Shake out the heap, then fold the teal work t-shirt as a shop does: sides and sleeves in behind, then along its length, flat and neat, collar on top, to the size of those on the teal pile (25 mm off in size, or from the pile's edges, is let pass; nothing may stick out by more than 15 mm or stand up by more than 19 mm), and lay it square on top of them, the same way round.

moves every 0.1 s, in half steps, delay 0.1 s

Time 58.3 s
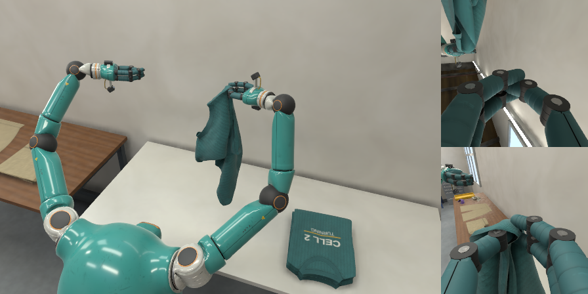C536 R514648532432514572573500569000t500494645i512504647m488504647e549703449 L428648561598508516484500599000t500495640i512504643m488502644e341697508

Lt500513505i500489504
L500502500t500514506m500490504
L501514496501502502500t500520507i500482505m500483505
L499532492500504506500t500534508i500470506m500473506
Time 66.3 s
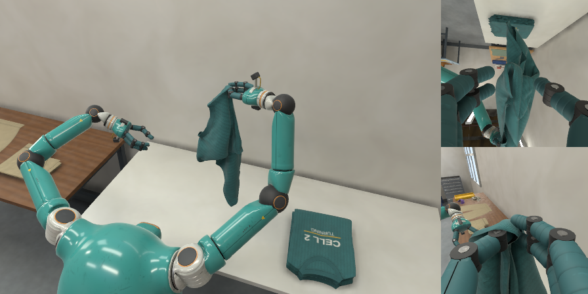C536 R514648532432514572573499569000t500494645i512504647m488504647e549703449 L431716542588544485517501599044t500531646i512470647m488470647e325717507

L560512489496508480500t500499500i500502500m500502500
L560510489495510478500t500492498i500507498m500507498
L559510487495510478500t500498500i500502500m500502500
L560512489494508481500t500494499i500505499m500505499
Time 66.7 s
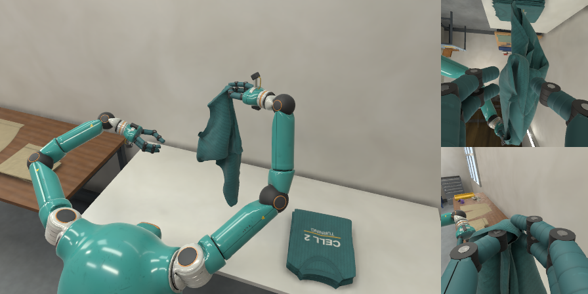C536 R514648532432514572573500569000t500494645i512504647m488504647e549703449 L443718540592531478523501597034t500527645i512475647m488475647e331723512

L560512489494508481500t500501501i500499501m500499501
L560512489496510480500
L560512489496510480500i500498500m500498500
L558510490496508480500
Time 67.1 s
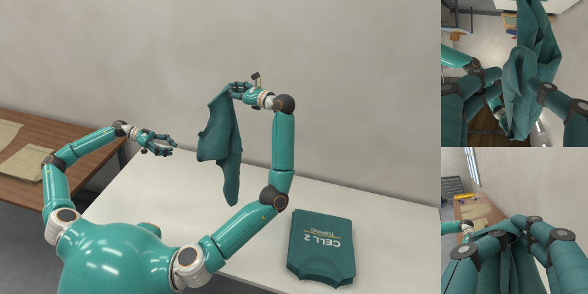C536 R514648532432514572573499569000t500494645i512504647m488504647e549703449 L456720537594516470530501595030t500524645i512477647m488477647e340732518

L546508493495506485500
L534506495496504489500
L518504496
hold
